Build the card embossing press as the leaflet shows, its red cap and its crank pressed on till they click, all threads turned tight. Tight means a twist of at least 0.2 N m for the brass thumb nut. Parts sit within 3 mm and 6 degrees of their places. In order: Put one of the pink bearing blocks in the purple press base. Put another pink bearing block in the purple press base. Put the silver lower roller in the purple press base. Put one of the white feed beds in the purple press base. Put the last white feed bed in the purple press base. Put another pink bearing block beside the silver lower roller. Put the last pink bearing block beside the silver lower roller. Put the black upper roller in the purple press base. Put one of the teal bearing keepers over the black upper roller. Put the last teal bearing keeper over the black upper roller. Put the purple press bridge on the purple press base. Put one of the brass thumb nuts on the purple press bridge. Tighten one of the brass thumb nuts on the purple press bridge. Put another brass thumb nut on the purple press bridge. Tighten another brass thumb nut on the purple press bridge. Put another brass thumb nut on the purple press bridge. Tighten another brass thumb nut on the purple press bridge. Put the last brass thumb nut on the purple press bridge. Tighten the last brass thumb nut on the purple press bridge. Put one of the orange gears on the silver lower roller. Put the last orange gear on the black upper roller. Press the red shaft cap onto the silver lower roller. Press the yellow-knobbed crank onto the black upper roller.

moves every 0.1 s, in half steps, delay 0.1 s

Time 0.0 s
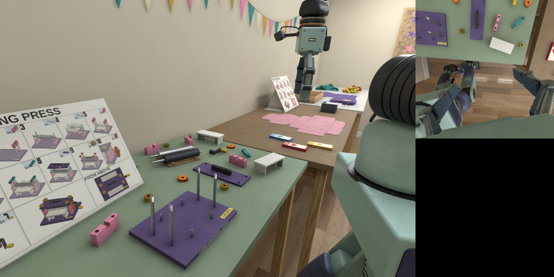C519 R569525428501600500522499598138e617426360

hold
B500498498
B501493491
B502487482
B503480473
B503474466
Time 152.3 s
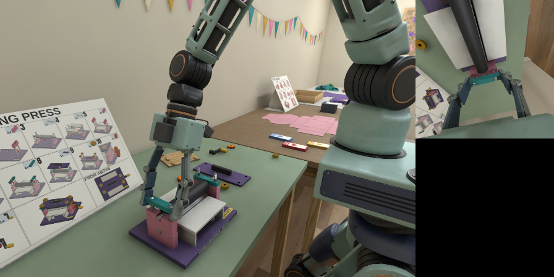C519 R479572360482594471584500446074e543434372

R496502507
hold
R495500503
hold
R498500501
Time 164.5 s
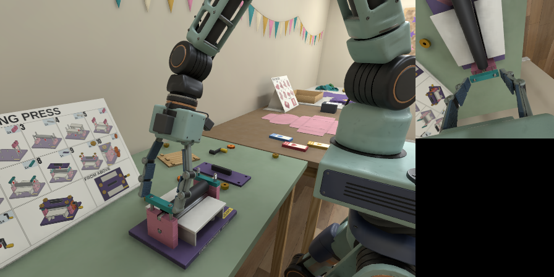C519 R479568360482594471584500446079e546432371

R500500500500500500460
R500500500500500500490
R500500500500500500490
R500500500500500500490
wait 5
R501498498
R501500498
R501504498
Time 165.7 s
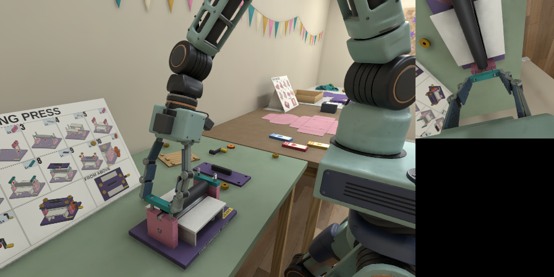C519 R479568360482594471584500446075e546432371

R500508500
R500510500
hold
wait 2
R498508499
hold
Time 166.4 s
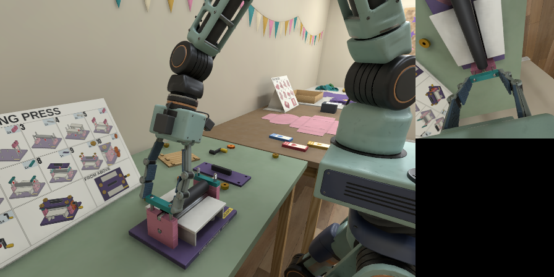C519 R479568360481594471584500446075e546432371

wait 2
R496508499
hold
R499508498
hold
R501508496
R502508499
R502508501
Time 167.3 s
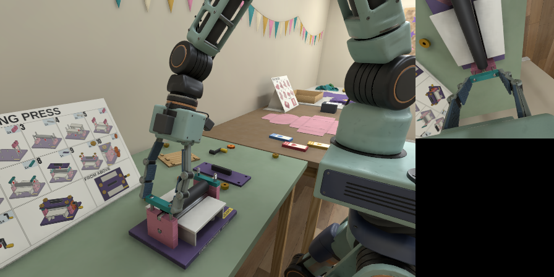C519 R479568360481594472584500446075e546432371

R501508502
R499508502
R498508501501500498500
R496508499
R498508499
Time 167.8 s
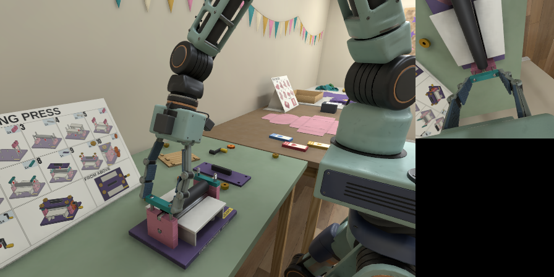C519 R479568360481594471584500446075e546432371

hold
R500508500
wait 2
R496508499
R494508500
R494508498
R495508496
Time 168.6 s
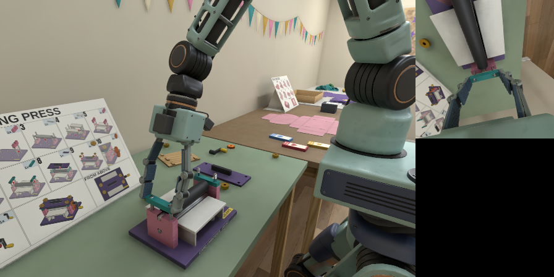C519 R479568360482594472584500446075e546433371

R497508495
R500508494
R502508494
R504508495
R506508495
R505508497
R504508499
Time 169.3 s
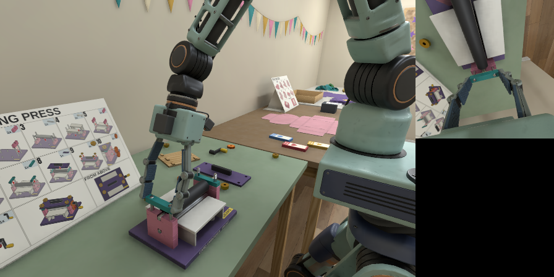C519 R479568360481594472584500446075e546432371

R503508503
R503508505
R501508504
R497504503
R496500501
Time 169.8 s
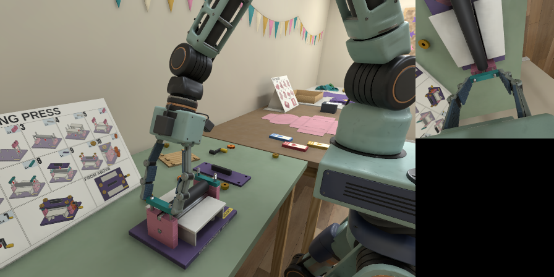C519 R479569360482594471584500446075e545433371

R494500498
hold
R497500497
R501500498
hold
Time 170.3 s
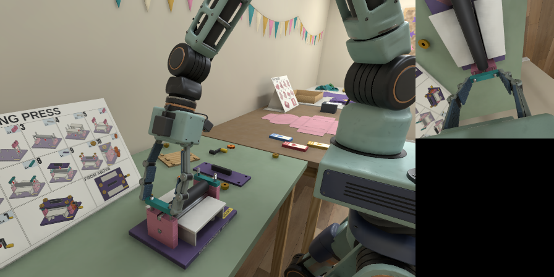C519 R479569360482594471584500446075e545433371

hold
hold
R501500498
R501498496
hold
hold
R499500498
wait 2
R499504498
R499510498
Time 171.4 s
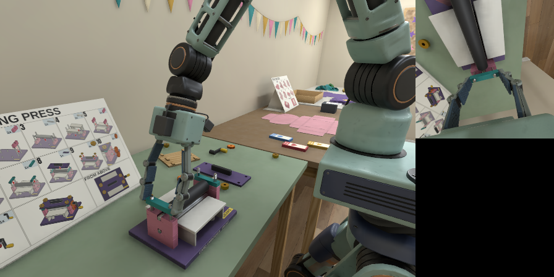C519 R479569360482594472584500446075e545433371

R499518498
R501522498
R501520498
R501516498
hold
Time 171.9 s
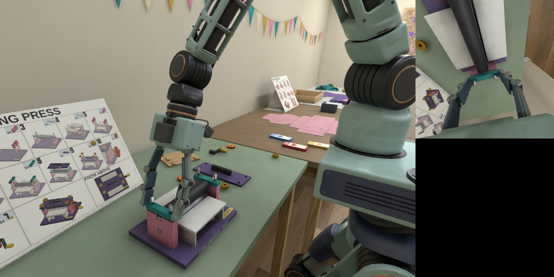C519 R479573360482594471584500446075e543434371

hold
R501506498500500500514
hold
hold
hold
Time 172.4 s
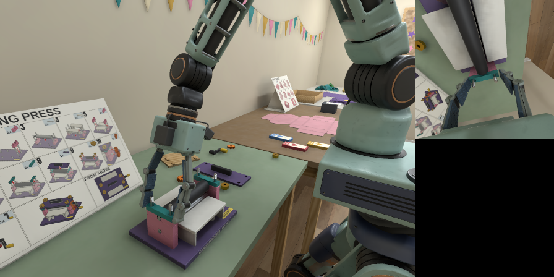C519 R480574360482594471584500446085e542435371

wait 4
R499500502
hold
hold
hold
R500488500
R500474500
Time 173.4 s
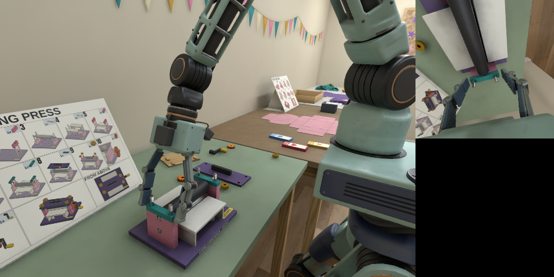C519 R480574360482594471584500446089e542435372

R500452500
R503440505501498498460
R512448531503486497460
R522470557505472497460
R528486573507464498460
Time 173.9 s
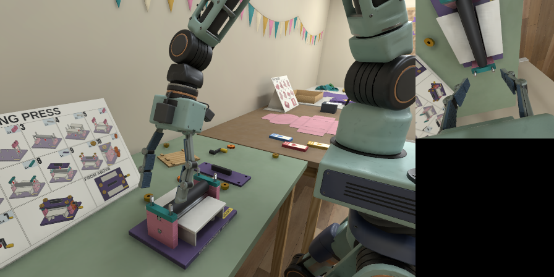C519 R481562362484594472586500450083e550430372

R530494578509462497465
R530496578509462497500
R531496576509462497500
R531498576509462499500
R531500576509464499500
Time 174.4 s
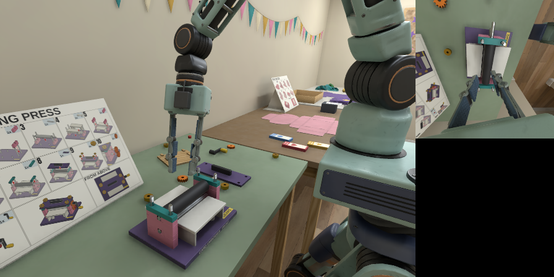C519 R489559383495597475598500483036e551429379

R530502578509464499500
R530504578510462501500
R531506576510462501500e496502513
R531508576510464501500e496504513
R530514574510464501500
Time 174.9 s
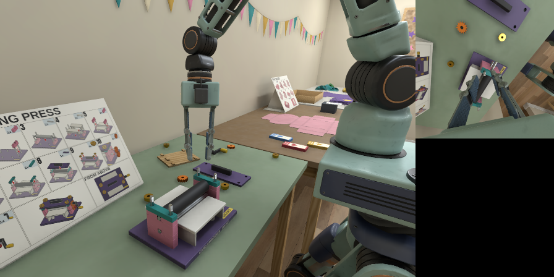C519 R498560404503598482598500518036e550429385

R531518576510462503500
R532520574510462503500
R532524574510462503500
R530532572507462504500
R531538570507462504500
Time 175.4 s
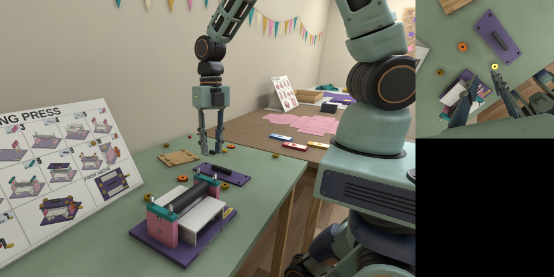C519 R506564424505599491586500550036e549430391

R530538568509464505500
R527536563508464507500
R524536558506466506500
R521532548505472506500
R513524533503480503500
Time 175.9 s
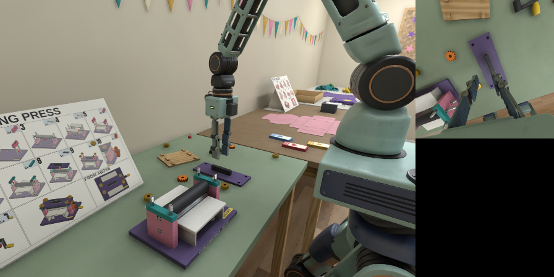C519 R514575441502600498564500576036e547433403

R509516519503488503500
R503508509
R501502502
hold
hold
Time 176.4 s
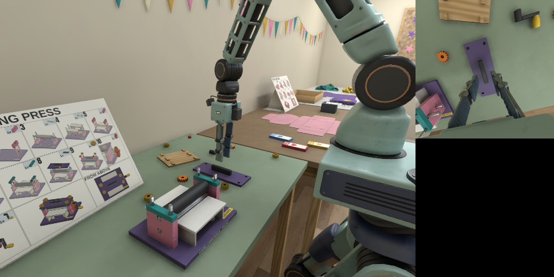C519 R516579446500600500556500583036e547435408

R500506500
R498512499500498500500
R496522499
R494528498500498500500
R496538499
R498542499
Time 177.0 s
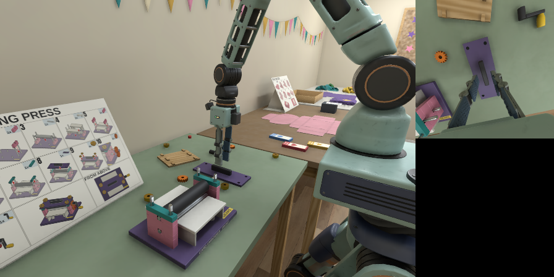C519 R516583446500600500555500583036e544438410

R500536500
R501524502500500500464
R500512500
hold
hold
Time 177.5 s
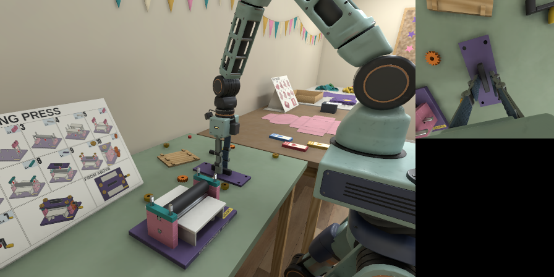C519 R516591446500600500555500584022e540442414

hold
R500486500
R500470500500502500500
R497450491500510500500
R494438477499520498500
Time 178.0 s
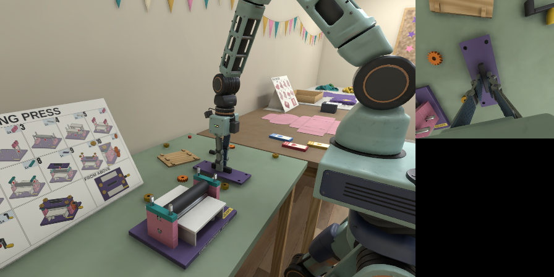C519 R515588446500600500555500583013e541441412

R490436465497530495500
R486444456495534494500
R483446453495538496500
R484446451497538497500
R484448449496538499500
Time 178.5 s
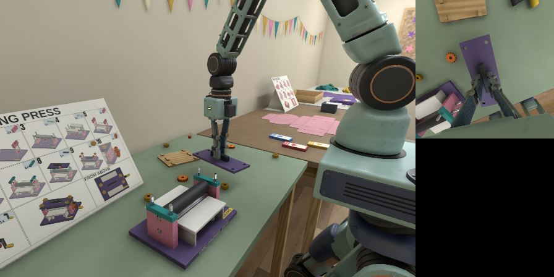C519 R512573437503600497576500565013e547433399

R484452449496538499500
R483454447496538499500e523482459
R482458444498536499500e523484459
R479462439498538499500e526486464
R478468437500538500500e526488470
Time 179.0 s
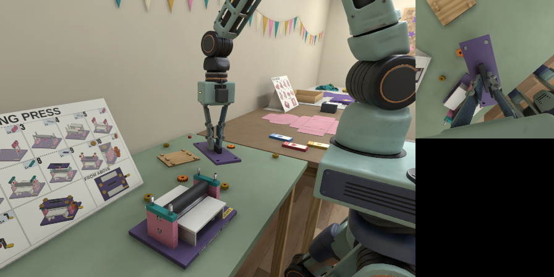C519 R507560423502600494594500535013e554427387

R476474434500540500500e521492471
R477480432500540500500
R476486434500538500500
R476492434502538501500
R475496430502538499500
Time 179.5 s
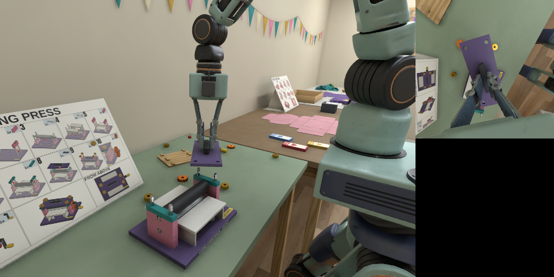C519 R501554405500600495600500499013e559425379

R477502430502538499500
R477506432502538499500
R477510432502538499500
R478512437502536499500
R482514442502534499500
